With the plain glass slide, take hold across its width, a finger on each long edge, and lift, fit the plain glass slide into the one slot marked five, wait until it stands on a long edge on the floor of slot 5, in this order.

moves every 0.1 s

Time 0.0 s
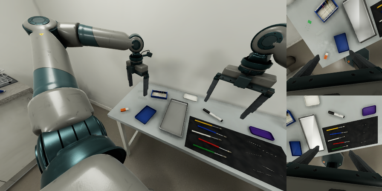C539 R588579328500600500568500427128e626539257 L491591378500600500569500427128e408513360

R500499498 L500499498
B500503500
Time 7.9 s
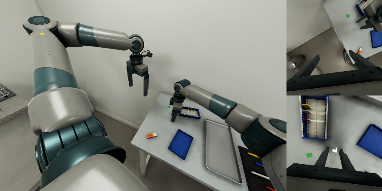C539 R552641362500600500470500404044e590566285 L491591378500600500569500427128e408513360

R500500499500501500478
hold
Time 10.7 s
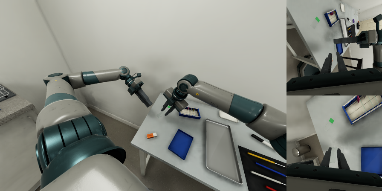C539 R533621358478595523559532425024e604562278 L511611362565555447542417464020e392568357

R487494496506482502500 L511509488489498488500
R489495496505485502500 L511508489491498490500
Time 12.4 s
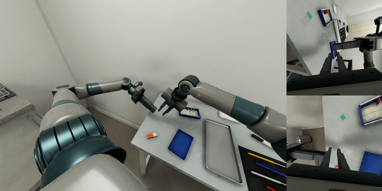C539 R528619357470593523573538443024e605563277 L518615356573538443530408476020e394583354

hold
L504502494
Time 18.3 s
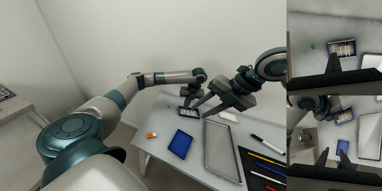C539 R561585327470593523573538444044e633545248 L574629373502600507597500477000e489575378

L499503501501501501500
L499503500
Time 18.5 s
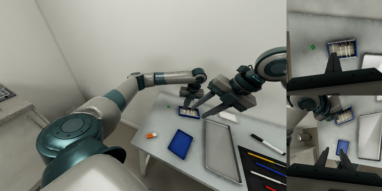C539 R561585327470593523573538444044e633545248 L573629374502600507597500477000e489575378

L500504499
L500503499
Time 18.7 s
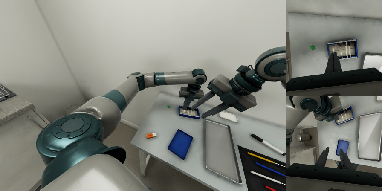C539 R561585327470593523573538444044e633545248 L573630374501600507597501476000e489576378

L500503498
L499502498
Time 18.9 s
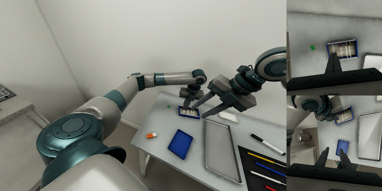C539 R561585327470593523573538444044e633545248 L573631374501600507597501476000e489576378

L499503497
L499503498499500500500
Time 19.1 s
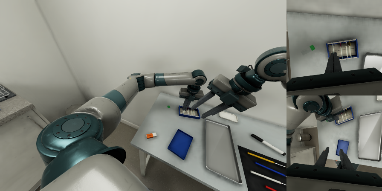C539 R561585327470593523573538444044e633545248 L573632374501600507597501476000e489576378

L500503499498500500500
L500503500496500501500
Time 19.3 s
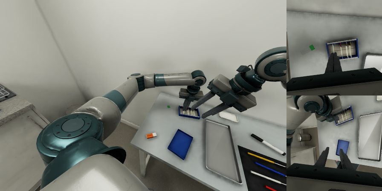C539 R561585327470593523573538444044e633545248 L573632374501600506597500476000e489577378

L500504500495500501500
L500505499495500501500
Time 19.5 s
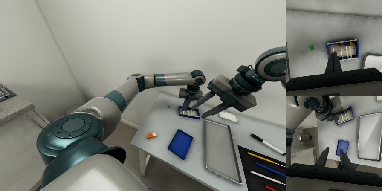C539 R561585327470593523573538444044e633545248 L573633374500600503597500476000e489577378

L500505499
L500504499
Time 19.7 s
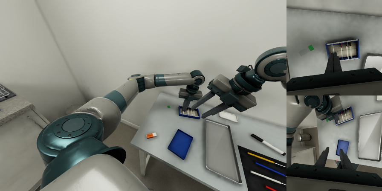C539 R561585327470593523573538444044e633545248 L573634374500600500597500477000e489578377

L500503499
hold
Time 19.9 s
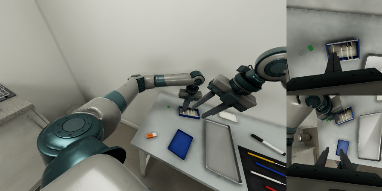C539 R561585327470593523573538444044e633545248 L573635374500600500597500476000e489578377

L500501498
L500501498
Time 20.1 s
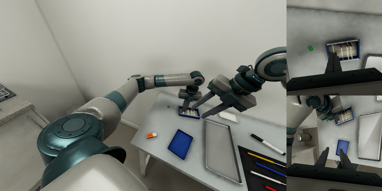C539 R561585327470593523573538444044e633545248 L573636374500600500597500476000e489579377

L499501498
L499501499
